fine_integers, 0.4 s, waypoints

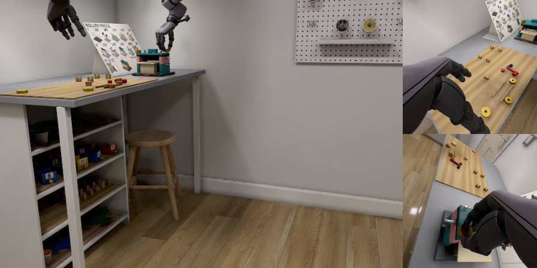R 363 -499 935, 0 -2 -100, 17 98 -2, 18, tips 13 29 124, 22 64 125, 5 59 124, -11 40 63, -27 38 56. L 160 200 1010, -12 -41 -90, -98 22 3, 96, tips 15 10 124, 26 -104 125, 5 -104 126, -11 -40 66, -27 -38 59. Base. Camera -1014 1071 998, 58 -78 -24, -81 -59 -1
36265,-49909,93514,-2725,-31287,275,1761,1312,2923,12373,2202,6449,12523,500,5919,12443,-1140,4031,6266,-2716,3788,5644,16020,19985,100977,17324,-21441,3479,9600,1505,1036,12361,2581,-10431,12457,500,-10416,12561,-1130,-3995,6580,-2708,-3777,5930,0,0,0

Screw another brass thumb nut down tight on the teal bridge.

36058,-49867,93517,-15210,-27503,157,275,1632,4274,12023,2104,5717,12320,500,5311,12248,-1142,4083,5864,-2716,3787,5452,15997,19990,100971,17347,-21420,3502,9600,1515,1109,12334,2594,-10463,12536,500,-10348,12574,-1154,-4032,6533,-2735,-3771,5939,-3,12,1
